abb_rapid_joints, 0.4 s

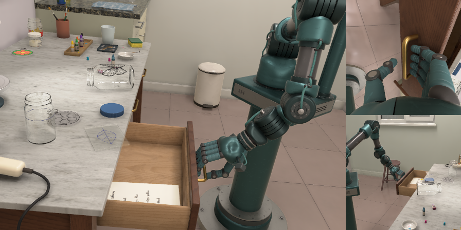R joints -42 60 113 41 -2 77, 555 193 45, 54 -40 -74, 60 -44 67, 31, tips 0 -24 145, 35 24 146, 12 25 146, -12 25 146, -35 24 146. Camera 1149 744 631, -56 -69 -45, -81 58 10
MoveAbsJ [-42.3,59.5,113.5,41.0,-2.1,76.8], vmax, fine, tool0;
g_MoveTo 30.8;
Set_thumb [0.0,-24.4,144.6];
Set_index [34.5,24.1,146.2];
Set_middle [11.5,24.6,145.8];
Set_ring [-11.5,24.6,145.8];
Set_little [-34.5,24.1,146.0];

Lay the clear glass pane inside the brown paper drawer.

MoveAbsJ [-41.6,52.5,116.0,35.1,2.4,73.4], vmax, fine, tool0;
g_MoveTo 66.9;
Set_thumb [0.0,-45.2,144.7];
Set_index [34.5,42.8,146.8];
Set_middle [11.5,42.6,146.5];
Set_ring [-11.5,42.8,146.4];
Set_little [-34.5,43.0,146.6];
